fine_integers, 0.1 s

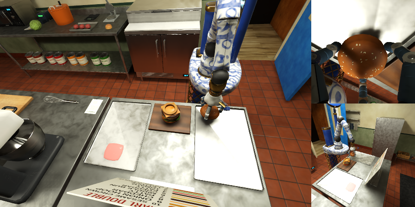R 373 -2 61, 1 0 -100, 16 -99 0, 97, tips 0 -58 146, 48 28 147, -48 28 146. Base. Camera 924 -136 755, -62 -20 -75, -19 98 -10
37313,-214,6096,31309,2556,140,9663,0,-5754,14624,4810,2774,14675,-4831,2808,14626,0,0,0

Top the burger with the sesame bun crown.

37350,-348,6285,31319,2419,140,9324,0,-5578,14624,4634,2688,14677,-4697,2735,14631,-1,-1,0
